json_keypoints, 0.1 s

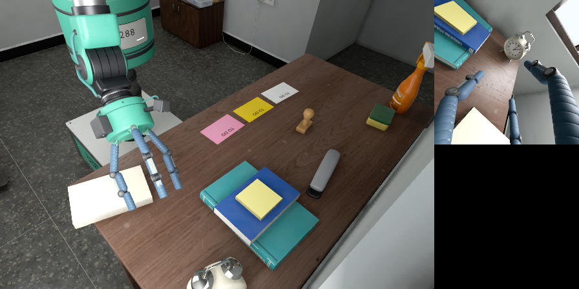R 785 -336 116, 80 -18 -58, 56 -13 82, 106. Camera 1091 -500 606, -48 51 -71, 70 71 5
{"arm": {"points": [689.9, -314.8, 185.3, 750.0, -328.0, 64.6, 820.8, -344.3, 167.0]}}

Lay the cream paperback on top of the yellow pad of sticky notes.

{"arm": {"points": [663.4, -352.4, 174.9, 723.4, -369.4, 55.5, 791.4, -389.6, 155.4]}}
